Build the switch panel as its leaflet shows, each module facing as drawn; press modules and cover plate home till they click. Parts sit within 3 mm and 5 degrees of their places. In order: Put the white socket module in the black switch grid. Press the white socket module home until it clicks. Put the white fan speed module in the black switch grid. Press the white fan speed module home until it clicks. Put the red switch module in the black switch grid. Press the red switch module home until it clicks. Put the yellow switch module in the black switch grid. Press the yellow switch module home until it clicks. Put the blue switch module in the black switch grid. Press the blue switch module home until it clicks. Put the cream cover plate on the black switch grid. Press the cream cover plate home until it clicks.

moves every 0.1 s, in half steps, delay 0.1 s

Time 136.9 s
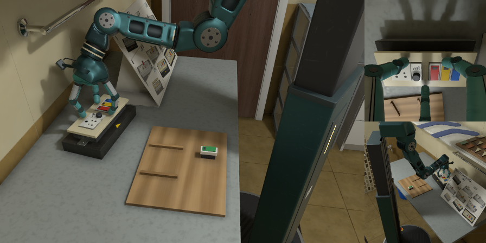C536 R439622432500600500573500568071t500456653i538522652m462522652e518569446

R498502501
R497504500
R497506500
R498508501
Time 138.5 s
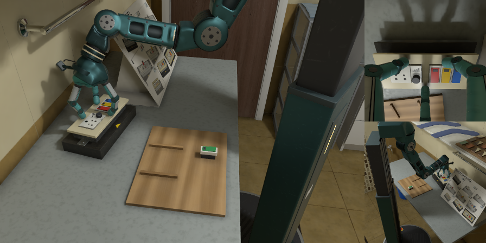C536 R439623432499600500573500568071t500456652i538522652m462522652e517569446

R504530499t500493500i507504502m495503503
R504522499t500486500i513508502m488507503
R504506499500500500500t500478499i521512501m481511502
R507486499498500504500t500481499i529517499m472516500
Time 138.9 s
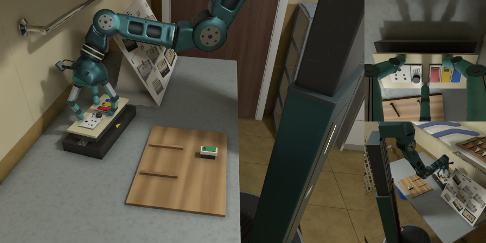C536 R439622431500600500573499568089t500442652i546526654m458524654e517569446

R514468501496498517500t500485500i530517496m467519496
R518450503492498531500t500486501i515509498m481511497
R528450505490496543500t500485500i508504500m490506499
R534454505489494555500t500491500m497502501
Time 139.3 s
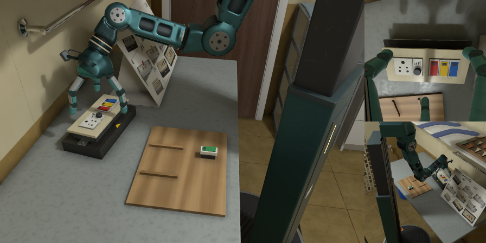C536 R442614432482598496571516569148t500421653i573542651m427542651e530574447

R536458505487496561500t500495500m500500501
R538456504487500561500
R538456504490504562500
R537456503492506558500
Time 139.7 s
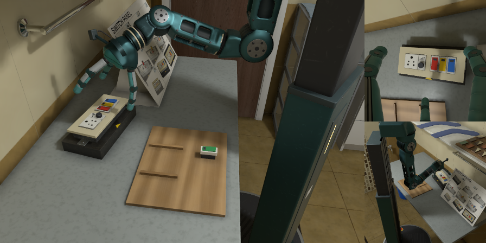C536 R448606432448584489558545568148t500415653i574543652m427542652e550577448

R530464503494508545500
R520476504497506530500
R507490502
R501498502
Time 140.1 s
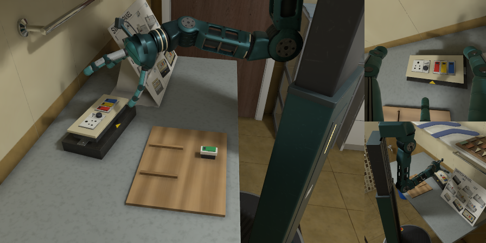C536 R453599433426566489546562564148t500415653i574542652m427542652e569575446

hold
R500500500
hold
hold
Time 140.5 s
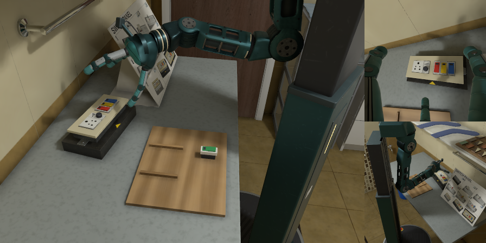C536 R452599433426566489545562564148t500415653i574542652m427542652e569575446

hold
hold
hold
hold
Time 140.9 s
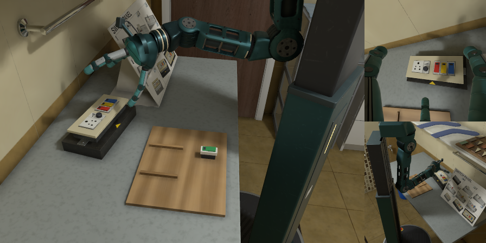C536 R452599433426566489545562564148t500415653i574542652m427542652e569575446

hold
hold
hold
hold
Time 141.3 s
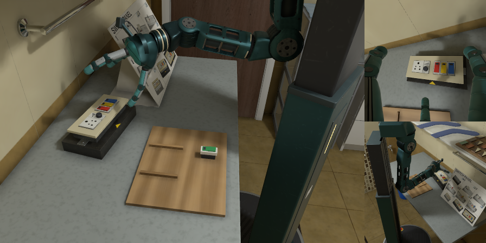C536 R453599433426566489545562564148t500415653i574542652m427542652e569575446

hold
hold
hold
hold
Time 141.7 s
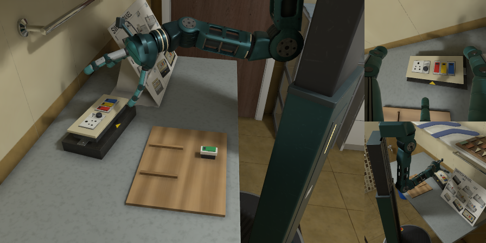C536 R452599433426566489545562564148t500415653i574542652m427542652e569575446

done
